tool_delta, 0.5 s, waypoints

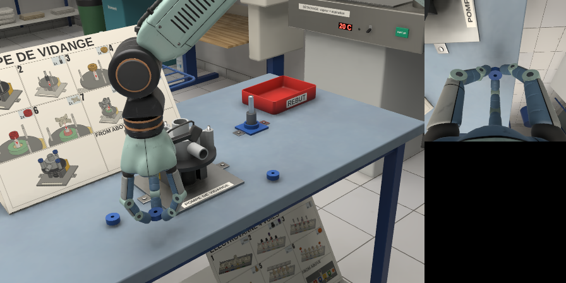R -119 462 687, 1 100 1, 10 1 -100, 20, tips 0 -17 146, 16 9 146, -16 9 146. Base. Camera 514, -2 44 90, 100 5 0

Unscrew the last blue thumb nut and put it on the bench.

R499501535498499525486t500505498i494497498m508496497
